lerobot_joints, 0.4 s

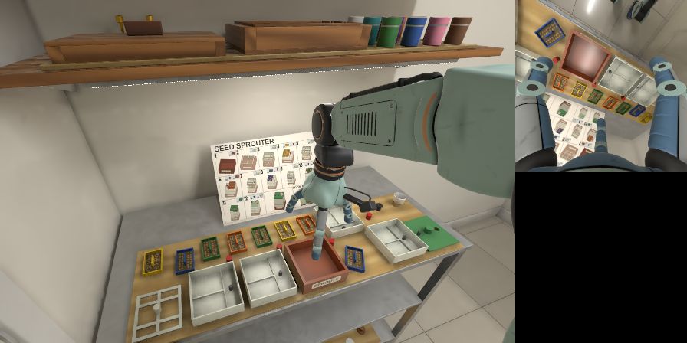R joints 8 0 104 1 67 -99, 393 -55 249, 0 0 -100, 0 100 0, 142, tips 0 -82 147, 71 41 147, -71 41 147. Torso joints 235. Base. Head -16 34. Camera 61 186 662, 80 -23 -56, -28 -96 0
{"j1.pos": 8.4, "j2.pos": -0.3, "j3.pos": 104.1, "j4.pos": 1.5, "j5.pos": 66.8, "j6.pos": -98.8, "grip.pos": 100, "thumb_x.pos": 0.0, "thumb_y.pos": -81.8, "thumb_z.pos": 146.7, "index_x.pos": 70.7, "index_y.pos": 40.7, "index_z.pos": 146.7, "middle_x.pos": -70.7, "middle_y.pos": 40.7, "middle_z.pos": 146.7, "t1.pos": 235.4, "forward.pos": 0.0, "left.pos": 0.0, "turn_left.pos": 0.0, "pan.pos": -16.0, "tilt.pos": 34.1}

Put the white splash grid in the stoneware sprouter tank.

{"j1.pos": 8.6, "j2.pos": -0.5, "j3.pos": 104.3, "j4.pos": 1.6, "j5.pos": 66.7, "j6.pos": -99.2, "grip.pos": 100, "thumb_x.pos": 0.0, "thumb_y.pos": -81.8, "thumb_z.pos": 146.7, "index_x.pos": 70.7, "index_y.pos": 40.7, "index_z.pos": 146.8, "middle_x.pos": -70.7, "middle_y.pos": 40.7, "middle_z.pos": 146.8, "t1.pos": 235.3, "forward.pos": 15.5, "left.pos": 18.2, "turn_left.pos": 0.1, "pan.pos": -16.0, "tilt.pos": 34.1}
